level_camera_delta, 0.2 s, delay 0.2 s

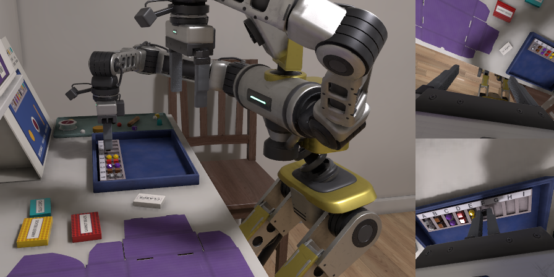R -251 414 1139, 0 100 1, -24 -1 97, 11. L -31 193 810, 0 100 0, -40 0 92, 110. Base. Camera 456, 1 33 95, 100 -2 0

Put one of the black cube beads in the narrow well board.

R500504500500500500489 L500500500 B500500500
